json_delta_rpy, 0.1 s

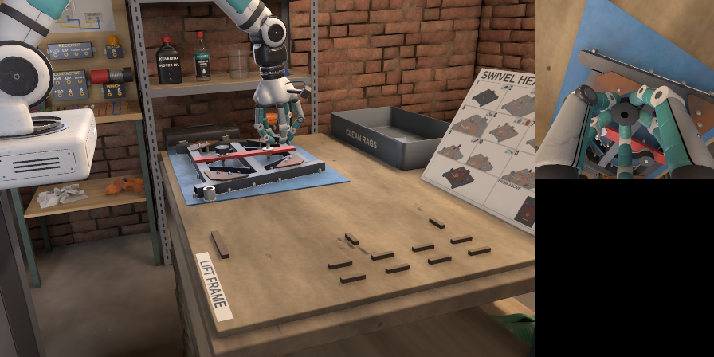R 602 116 118, 10 3 -99, -91 42 -7, 33, tips 0 -23 146, 23 -7 146, 15 20 146, -14 20 146, -23 -7 146. Base. Camera 256 -935 394, 27 91 -33, 95 -30 -4

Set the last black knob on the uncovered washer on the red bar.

{"arm": {"position": {"x": 0.2, "y": 21.6, "z": -0.6}, "rotation": {"roll": 0.2, "pitch": -0.3, "yaw": 4.5}, "grip": 0.11}}
